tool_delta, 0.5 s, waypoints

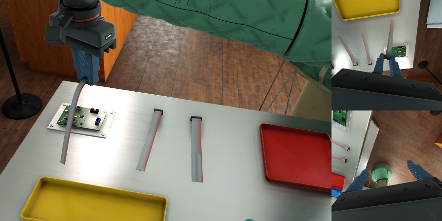R -58 278 886, 0 100 0, -51 0 86, 110. L -125 375 501, 0 100 0, -88 0 47, 17. Camera 578, 6 67 74, 100 -8 0

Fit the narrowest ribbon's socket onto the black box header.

R500500500500500500500 L514523568500500461483
